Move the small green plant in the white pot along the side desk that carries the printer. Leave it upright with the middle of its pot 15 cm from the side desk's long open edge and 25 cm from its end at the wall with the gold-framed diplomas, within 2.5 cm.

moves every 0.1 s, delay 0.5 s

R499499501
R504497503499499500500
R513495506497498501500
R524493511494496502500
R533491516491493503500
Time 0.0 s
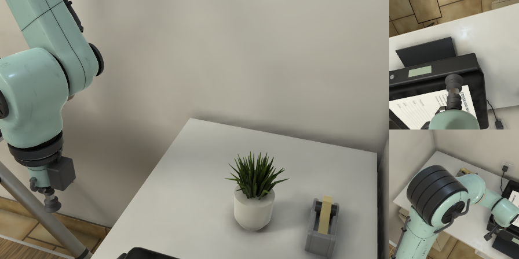C533 R448608370500600500534500594040e414486418

R538491520489491503500
R539493524487490504500
R536496526486490504500
R532498526486490504500
R528500526486490504500
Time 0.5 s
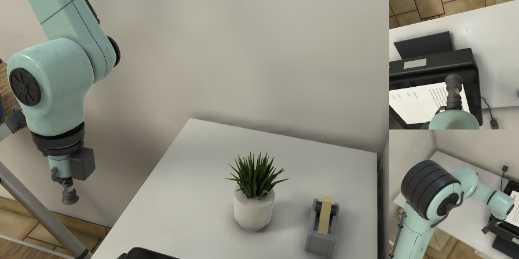C533 R458606374497600492528509596040e419486425

R525502526486489504500
R523503527486489505500
R521505527486490505500
R519506527486490504500
R517507527486489504500
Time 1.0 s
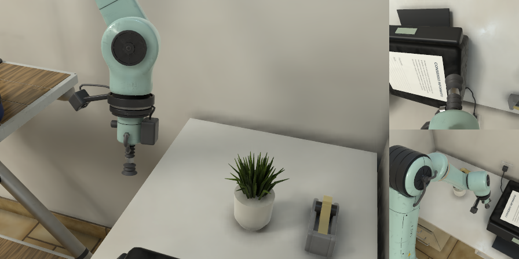C533 R478604387493594466507535594040e431489445

R516508527486489504500
R515508527486490504500
R514509527486489504500
R513511527486489504500
R512511527486490504500
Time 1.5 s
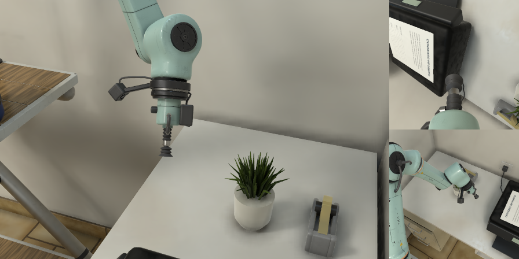C533 R490608402494581441485557580040e441497469

R511512527486490504500
R510513527486489505500
R509513527486489505500
R509515528487489504500
R509516527487490504500
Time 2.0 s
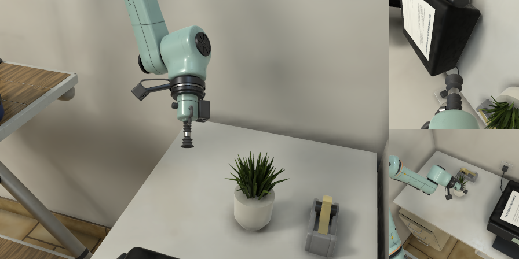C533 R499614417502562422465574557040e446512492

R508517527486490504500
R508518529486489504500
R508520529486489505500
R508522529487490505500
R509524531487490504500
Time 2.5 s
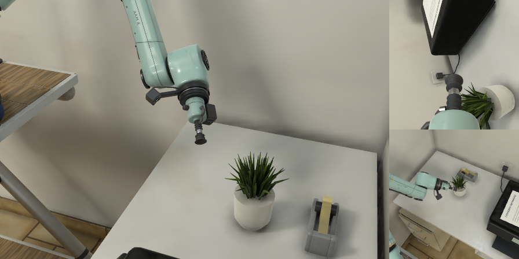C533 R505622432514540410448581528040e446530512

R510527531486489504500
R511530529487489504500
R513533527489491504500
R514529520491493503500
R512521509494495502500
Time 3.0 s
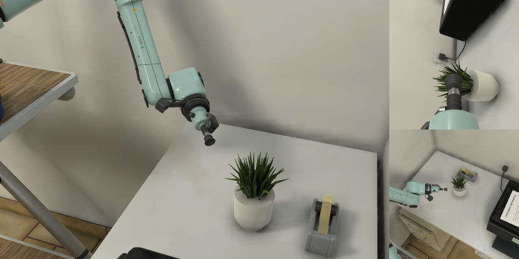C533 R511635449530518406439579495040e444551525

R507513503497497501500
hold
hold
hold
hold
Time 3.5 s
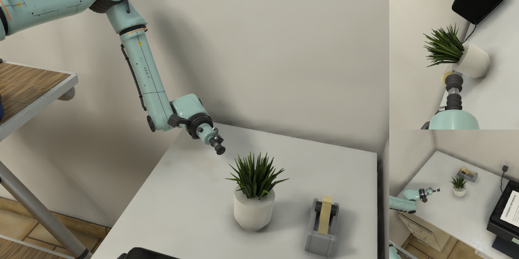C533 R518651461544503410436571471040e444573529

hold
R498497499
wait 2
R500500499
R502504495
R504509489
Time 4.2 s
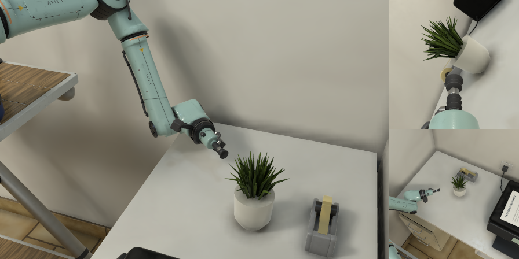C533 R519652461545502411436571470040e444575529

R508515480
R512518473500500500460
R515516470
R515511469
R511505475
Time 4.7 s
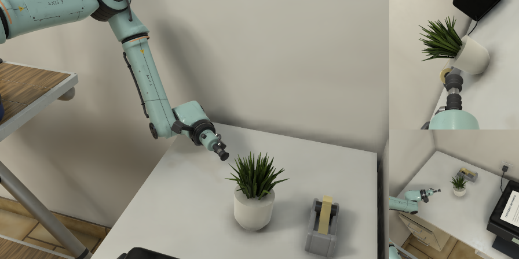C533 R520654459545502411436571470040e445577528

R508501482
R505500488
R503499491
R502498495
hold
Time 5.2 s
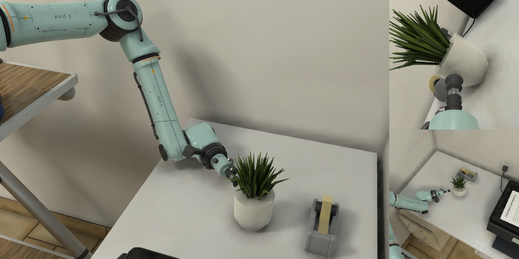C533 R527662443544502410436571470000e453587518

hold
hold
R498492500500499500500
R496485503
R492481512500499499500
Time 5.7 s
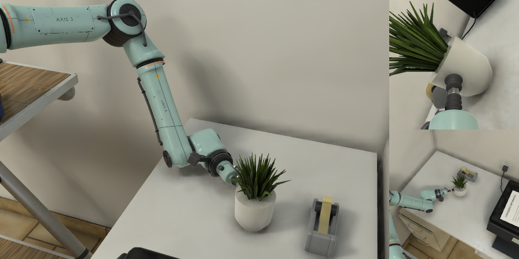C533 R530662439545502411436571470000e455588516

R487481521499498499500
R481485531499496500500
R477491537500495500500
R476496540500495499500
R476499540499495499500
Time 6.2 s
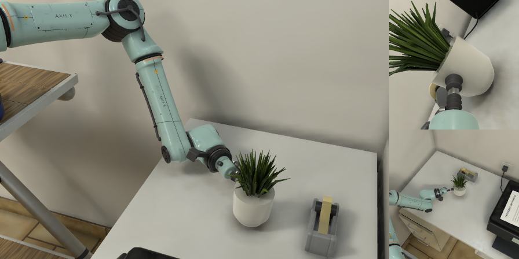C533 R528657442546502411437571469000e453584519

R475501539499495500500
R476502538500496500500
R479503535500497500500
R482503530500497500500
R486502522
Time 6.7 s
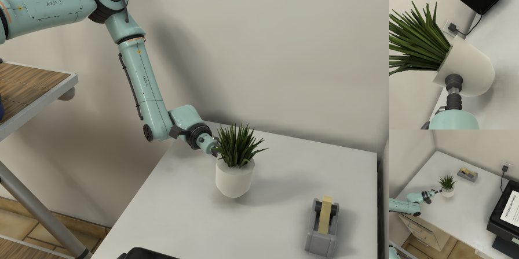C533 R516654463554502416440571463000e439577533

R491501514499499499500
R495500507
hold
hold
hold
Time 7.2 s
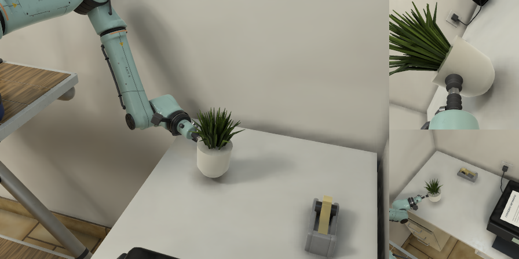C533 R506656481559502419442571460000e428575541

hold
hold
R500499499
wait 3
R499504500
R500509500
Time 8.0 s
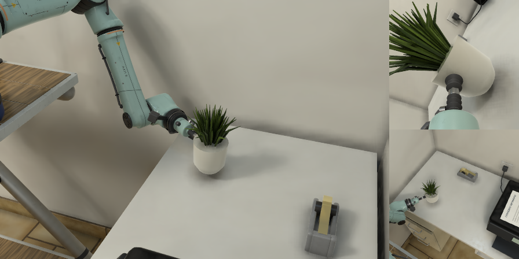C533 R505656483560502420442571459000e427575542

R500510500
R500508501
R500505501
R499503500500500500530
R499502499
hold
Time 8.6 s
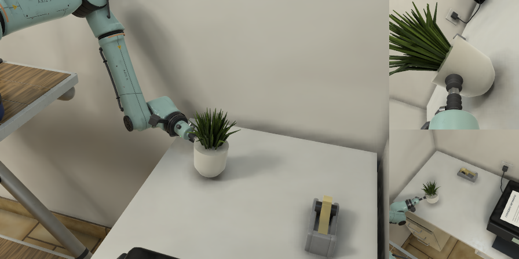C533 R505660483559502420442571459000e428578541

hold
R499500500
hold
hold
hold
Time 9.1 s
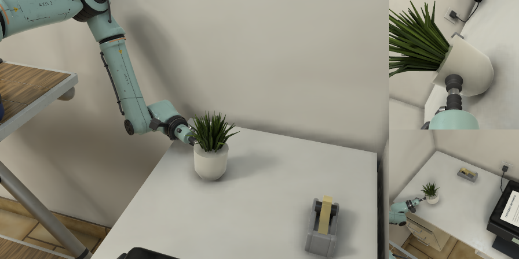C533 R506662483559501420442571459040e428580541

hold
hold
R499498500
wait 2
R499499500
hold
R498499501
R494498506
R489496513
R483490521
R479482525
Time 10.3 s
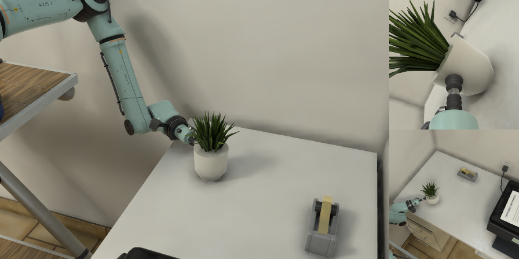C533 R505662483560502420442571459040e428580541

R480473524
R485468519
R490471511
R494479505
R497488502
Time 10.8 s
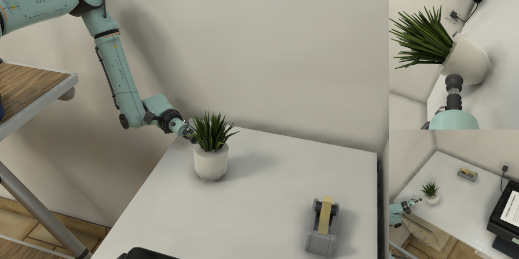C533 R499658492560502420442570459040e422575544

hold
hold
hold
hold
hold
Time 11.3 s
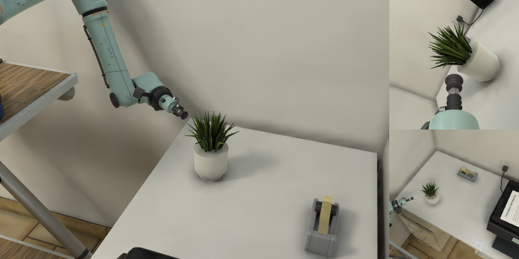C533 R494646498560502420442571459040e417562547

hold
hold
hold
hold
hold
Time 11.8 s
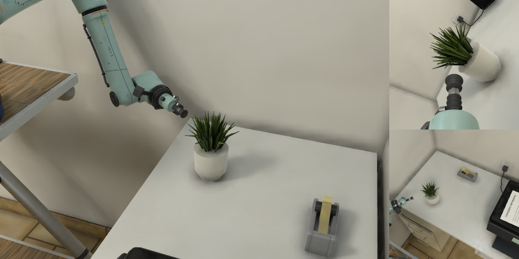C533 R494646498560502420442571459040e417562547

hold
hold
hold
